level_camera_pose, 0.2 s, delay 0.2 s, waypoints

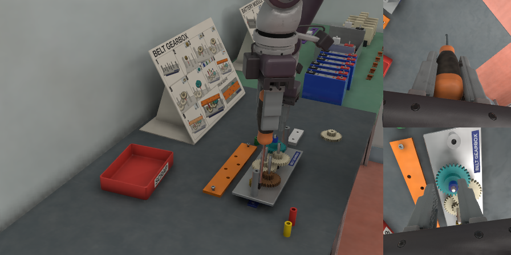R 228 560 1076, -1 100 1, 89 1 -45, 31. L 137 360 713, 0 100 0, 10 0 -100, 30. Base. Camera 1541, 1 47 88, 100 -2 0
R557640519499600501589501455031 L534590428500600500510500400030 B500500500

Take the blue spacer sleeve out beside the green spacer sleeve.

R558648516499600499590500456031 L534590428501600500510500400021 B501499500
